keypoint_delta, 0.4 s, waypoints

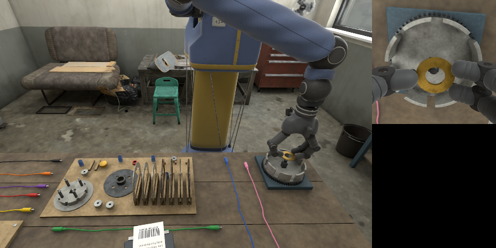R 377 487 511, 1 100 -1, 100 -1 1, 36, tips 0 -30 159, 15 29 160, -15 29 160. Base. Camera 579, 1 57 82, 100 -1 0

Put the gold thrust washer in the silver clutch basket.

R499520497512499503483500502t500503499i500499499m500497500 B500500500
